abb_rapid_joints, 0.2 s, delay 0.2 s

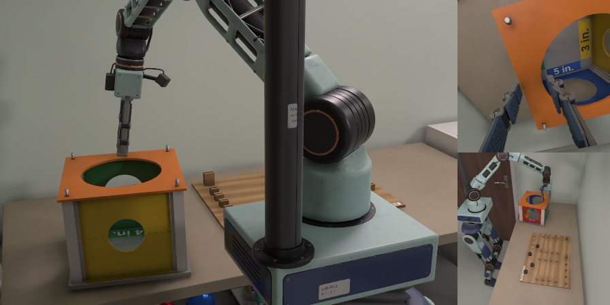R joints -35 44 -25 77 30 61 102, 588 247 240, 2 16 -99, -99 17 1, 47. Torso joints 437. Base. Camera -786 460 696, 89 -31 -33, -34 -94 -2
MoveAbsJ [-35.2,44.3,-24.9,77.1,29.8,60.9,102.4], vmax, fine, tool0;
g_MoveTo 47.1;
Set_torso [437.4];
Set_base [0.0,0.0,0.0];

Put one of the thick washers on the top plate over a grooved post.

MoveAbsJ [-33.9,33.3,-26.6,91.6,26.0,58.7,94.1], vmax, fine, tool0;
g_MoveTo 38.0;
Set_base [0.0,-0.1,0.0];
